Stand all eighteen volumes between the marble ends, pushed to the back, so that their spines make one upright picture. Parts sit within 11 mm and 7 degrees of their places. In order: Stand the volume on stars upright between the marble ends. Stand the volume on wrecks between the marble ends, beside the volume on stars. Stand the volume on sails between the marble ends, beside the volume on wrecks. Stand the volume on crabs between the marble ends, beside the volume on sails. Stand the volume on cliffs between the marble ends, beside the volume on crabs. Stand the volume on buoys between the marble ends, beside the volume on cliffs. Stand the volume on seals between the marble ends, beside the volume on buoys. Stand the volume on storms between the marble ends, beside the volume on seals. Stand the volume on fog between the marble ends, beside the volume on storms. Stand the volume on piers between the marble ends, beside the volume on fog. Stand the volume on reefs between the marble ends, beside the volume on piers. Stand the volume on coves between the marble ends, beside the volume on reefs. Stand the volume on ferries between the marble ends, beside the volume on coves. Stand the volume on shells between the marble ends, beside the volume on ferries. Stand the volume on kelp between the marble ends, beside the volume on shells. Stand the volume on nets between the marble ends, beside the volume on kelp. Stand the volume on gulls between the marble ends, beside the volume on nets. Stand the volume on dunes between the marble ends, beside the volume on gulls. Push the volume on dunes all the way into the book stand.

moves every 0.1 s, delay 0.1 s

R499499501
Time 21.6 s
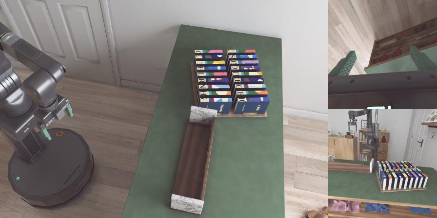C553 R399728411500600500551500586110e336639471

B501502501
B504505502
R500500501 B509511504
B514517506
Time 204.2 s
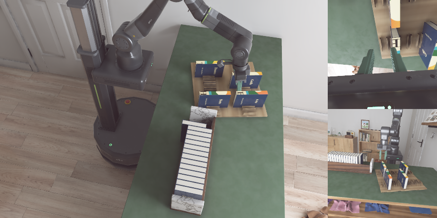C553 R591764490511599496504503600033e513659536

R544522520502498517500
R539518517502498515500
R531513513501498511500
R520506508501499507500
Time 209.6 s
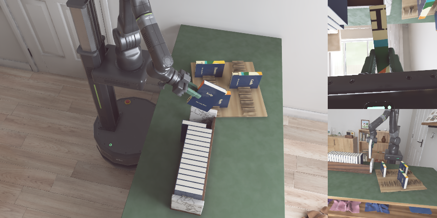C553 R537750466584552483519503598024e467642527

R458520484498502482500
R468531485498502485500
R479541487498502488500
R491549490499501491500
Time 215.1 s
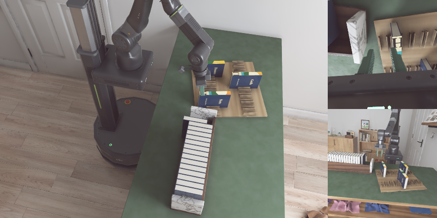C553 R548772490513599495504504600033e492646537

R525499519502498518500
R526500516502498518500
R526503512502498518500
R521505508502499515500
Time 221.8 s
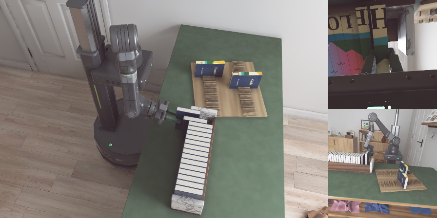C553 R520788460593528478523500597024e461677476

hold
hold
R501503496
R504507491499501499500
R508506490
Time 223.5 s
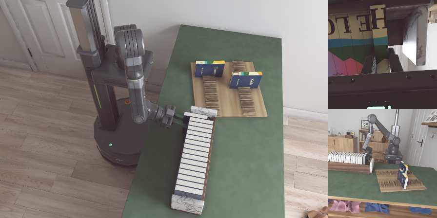C553 R528791455594527478523500597024e467681474

hold
hold
R496497502500500501500
R486493504500500502500
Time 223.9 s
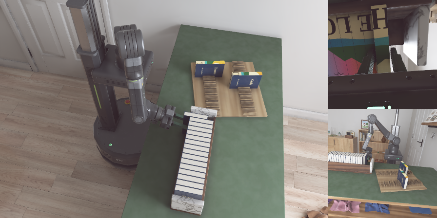C553 R528791454594526477524500597033e467682474

R475486507500500504500
R468480509500500506500
R472471511501499510500
R482462511502498514500
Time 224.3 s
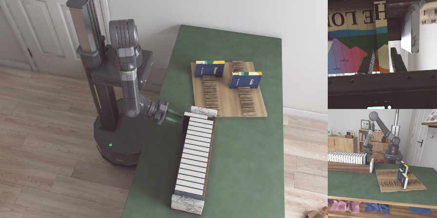C553 R517784457592533477523501597033e461673479

R497458515502497517500
R511461522502497518500
R525468527502498517500
R535478531501499515500
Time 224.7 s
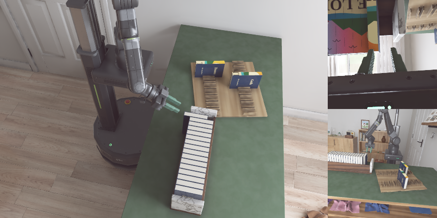C553 R518768465582555482519503598033e462651507

R541486532501498513500
R543490532502498513500
R543493532502498513500
R542494533501499513500
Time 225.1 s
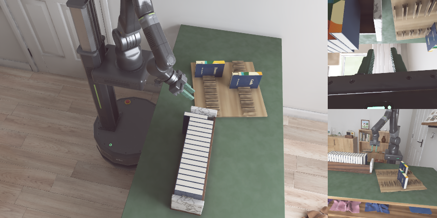C553 R536762478569571486516504599033e470642530

R541496532501499513500
R541497531501499513500
R541500530502499514500
R541502531502499515500
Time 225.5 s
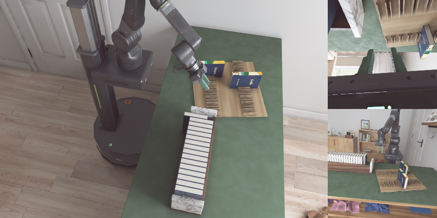C553 R554761491554583489512505599033e478641541

R541504532502498515500
R541506532502498516500
R541508531502498517500
R541509532502498518500
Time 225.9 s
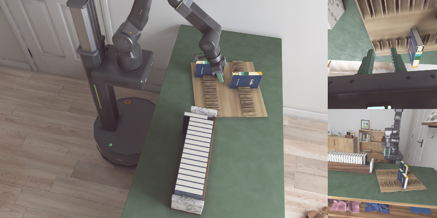C553 R572763504533594493508505600033e492645545

R540509532502498518500
R540509532502498518500
R539509531502498518500
R539509531502497518500
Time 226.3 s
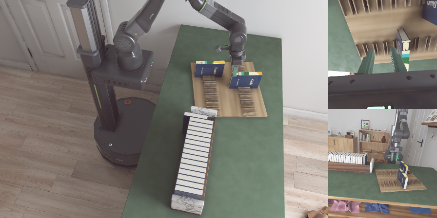C553 R590767518506600496504504600033e512655549

R539510530502497517500
R539512529502498517500
R533511523502498515500
R522509514502499510500
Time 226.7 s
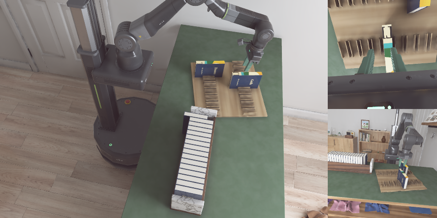C553 R608772530480598499500501600033e534675553

R510505506501500505500
hold
hold
hold
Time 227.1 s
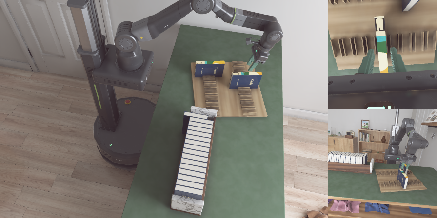C553 R612774533473596500500500600033e543687554

hold
hold
hold
R499499499
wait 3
R499513499501500501500
R499527498
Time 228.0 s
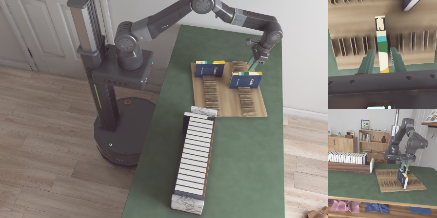C553 R612774532474596500500500600033e543686554

R499533498500499501500
R499530499
R499525500
R499518500
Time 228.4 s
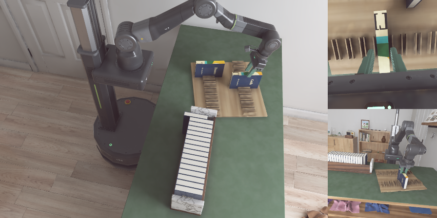C553 R612786532472596500499500600033e546693554

R499509500
hold
hold
hold
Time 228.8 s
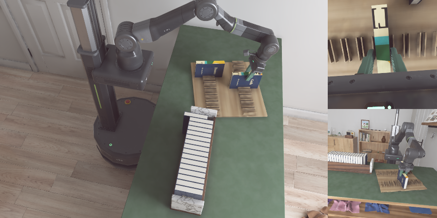C553 R612792532472596500499500600033e548695554

R499499500500500500467
hold
hold
hold
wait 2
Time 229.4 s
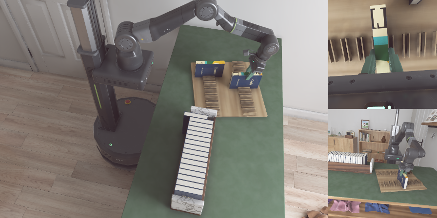C553 R612792532472596500499500600024e548695554

R499493499
R499482499
R496469498500501498500
R491460496499501495500
R482457490499501490500
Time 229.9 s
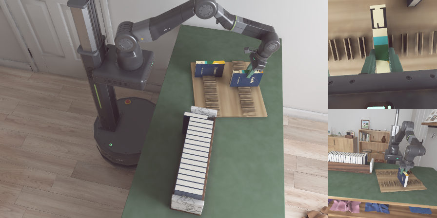C553 R612787532472596500499499600024e545691554

R473462481499502486500
R466470472498502483500
R464478467498502482500
R463482465498502481500
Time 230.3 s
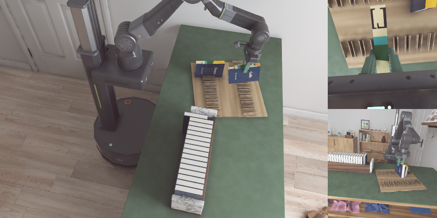C553 R601770524492600498502502600024e528668551

R463483465498503481500
R462483465498503482500
R462483464498502482500
R463484464498502482500
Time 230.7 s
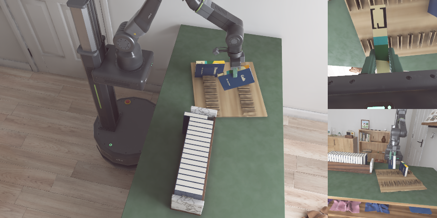C553 R586763509521598495506504600024e506652546

R463483464498503482500
R462483464498503482500
R462482465498502481500
R462483465498502482500
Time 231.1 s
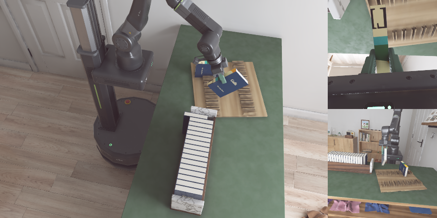C553 R570757493547588491511504599024e488644543

R461483465498503482500
R460484468498503482500
R459484471498502481500
R459485475498502481500
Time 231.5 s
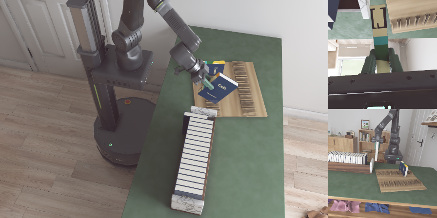C553 R553750479568572486516504599024e474640539

R458486478497502481500
R456490485497502481500
R455495491498502481500
R459506495498502482500
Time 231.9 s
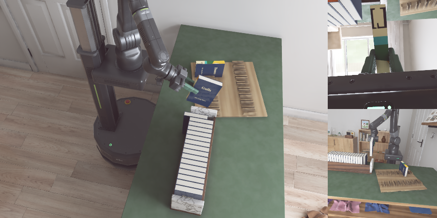C553 R534745470585550482520502598024e464640533

R467523497498502485500
R479539497499502490500
R491549497499501495500
R500553498
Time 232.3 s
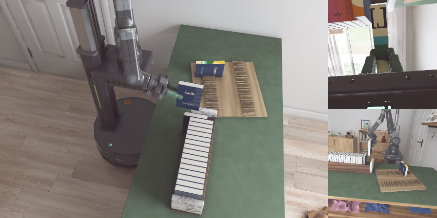C553 R520754467593530478523500597024e459648512

R503555499
R504552499
R503546499
R503534500
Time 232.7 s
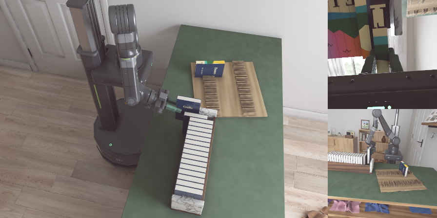C553 R520777466593529478523500597024e461666486

R501519500500500499500
R500506501
hold
R500499501
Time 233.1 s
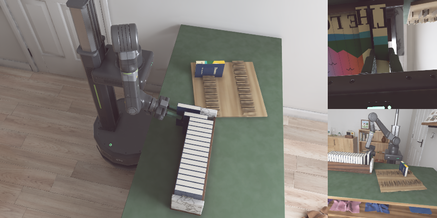C553 R521787465593528478523500597024e462677477

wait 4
R500498502
hold
R500499502
hold
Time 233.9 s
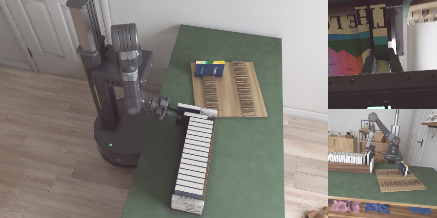C553 R521787466593528478523500597024e462676477

hold
R502503496499500499500
R505507490
R509507490
R511503493
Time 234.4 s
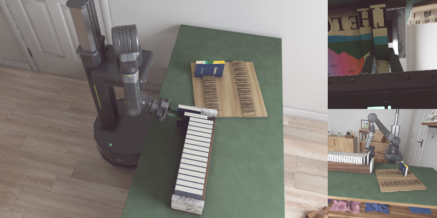C553 R522789464593528478523500597024e463679475

R513500496499501499500
R514500496
R513501497
R510501497
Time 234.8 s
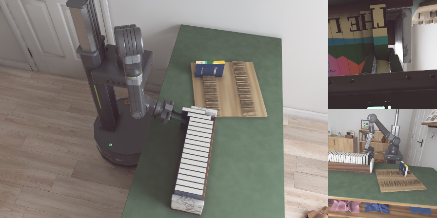C553 R527790461594527478523500597024e467680475

R506500498
hold
hold
R501500499500501501510
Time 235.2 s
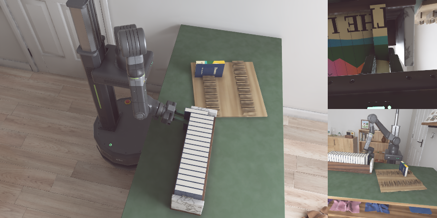C553 R530791461594527478523500597024e469681475

R501500499500501501509
hold
hold
R496498501
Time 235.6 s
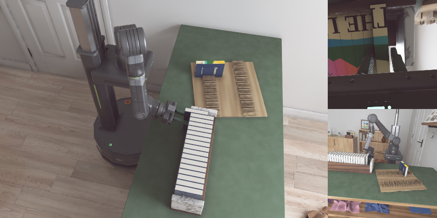C553 R530791461593528477523501597032e469680475

R487494504500500502500
R477488507500500504500
R470482508500499506500
R473477507501499509500
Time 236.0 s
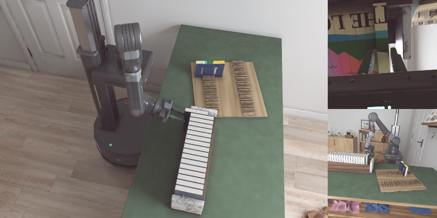C553 R523787462592531477523501597033e465676477

R483472505502499513500
R493470506502498517500
R498470508502498518500
R503473513502498519500
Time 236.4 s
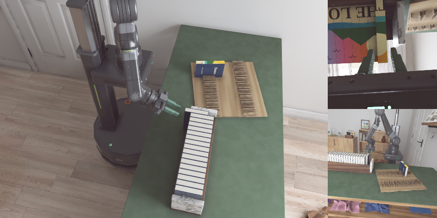C553 R516776464585550481521503598033e462658496

R508478520502498519500
R514484527502498519500
R520491534502498519500
R523494537502498519500
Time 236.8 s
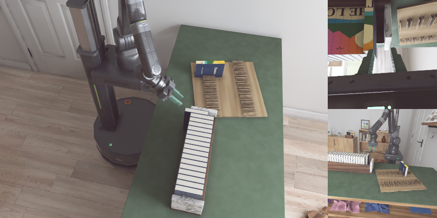C553 R521768474568572485517505599033e467644523

R523496537502498517500
R522497537502499516500
R522498536502499516500
R523497538501499516500
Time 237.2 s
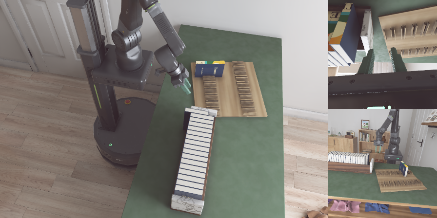C553 R531766489548587489512505599033e472640540

R523498541501499517500
R522500544502498518500
R522501544502498519500
R522502545502499519500
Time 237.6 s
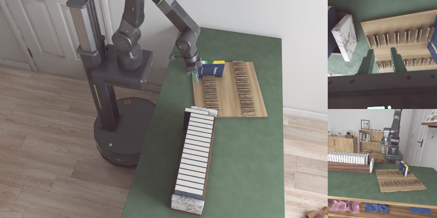C553 R541766507524597493508506600033e477640549

R521504547503499519500
R520505548503498518500
R520505548503498518500
R519506548503498518500
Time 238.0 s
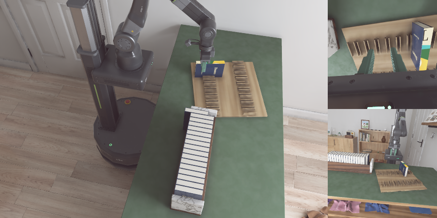C553 R551767527497600495504505600033e490643554

R519507548503498518500
R520509546503498518500
R521511542503499518500
R518512532503499515500
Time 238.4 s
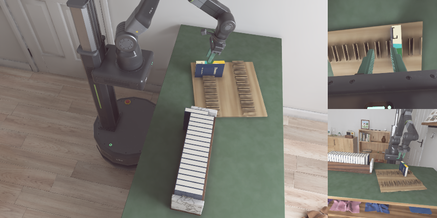C553 R560771547470596498500502600033e507651561

R512509519502499510500
R505505508501500505500
R501502503
R499500500501500500500
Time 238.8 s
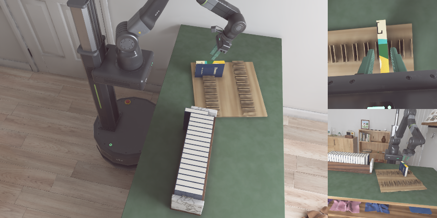C553 R565774554458591499500501600033e520660566

hold
hold
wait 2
R499500499
hold
